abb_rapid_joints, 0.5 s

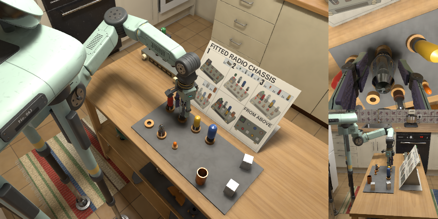R joints -2 105 88 114 76 86 109, 474 -369 84, 0 0 -100, -66 -75 0, 55. Torso joints 617. Base. Camera -177 -581 908, 57 27 -77, 42 -91 0
MoveAbsJ [-2.1,104.7,88.0,114.0,75.8,86.0,109.5], vmax, fine, tool0;
g_MoveTo 55.0;
Set_torso [617.1];
Set_base [0.0,0.0,0.0];

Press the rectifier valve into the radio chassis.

MoveAbsJ [-2.1,104.6,88.0,114.0,75.8,86.0,110.0], vmax, fine, tool0;
g_MoveTo 31.9;
